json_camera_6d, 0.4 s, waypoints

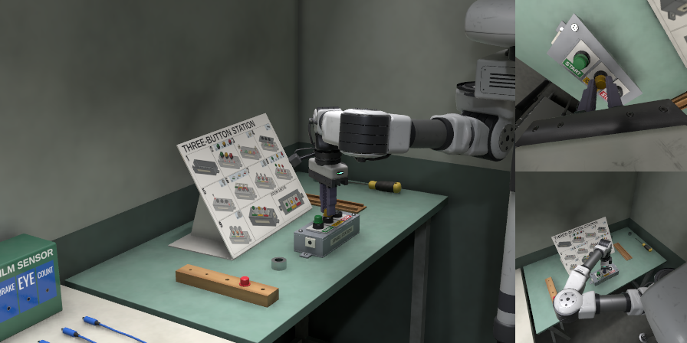R 174 93 1788, 3 96 28, -43 -24 87, 18. Camera 675, -1 -96 -28
{"arm": {"position": [0.174, 0.093, 1.788], "rotation": [-0.900, 0.143, -0.411, -0.434, -0.237, 0.869], "gripper": 0.018}}

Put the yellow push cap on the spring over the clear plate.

{"arm": {"position": [0.174, 0.096, 1.789], "rotation": [-0.900, 0.143, -0.411, -0.434, -0.236, 0.869], "gripper": 0.033}}
